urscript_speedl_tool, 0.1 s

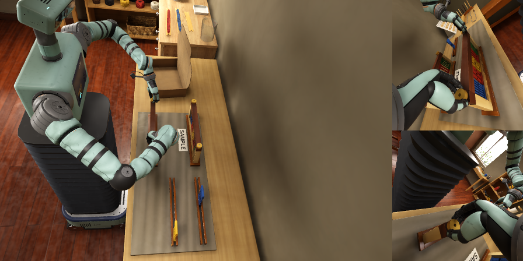R -57 1074 735, 0 100 -1, -62 1 79, 20, tips 13 23 104, 20 55 105, 5 56 105. L -87 1076 1042, 0 100 1, -63 -1 78, 19, tips 13 -23 104, 20 -55 105, 5 -55 105. Base. Camera 2058, 11 78 62, 99 -14 0

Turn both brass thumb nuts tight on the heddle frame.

speedl(in_tool([-0.003, -0.003, 0.002, 0.01, -0.03, 2.03]), a=5) # right
rq_move(240) # right
set_thumb([0.000, 0.000, 0.000]) # right
set_index([0.000, 0.000, 0.000]) # right
set_middle([0.000, 0.000, 0.000]) # right
speedl(in_tool([0.006, -0.003, 0.000, -0.03, -0.01, 2.01]), a=5) # left
rq_move(241) # left
set_thumb([-0.010, 0.009, 0.010]) # left
set_index([0.000, 0.000, 0.000]) # left
set_middle([0.000, 0.000, 0.000]) # left
set_base([0.000, 0.000, 0.00])
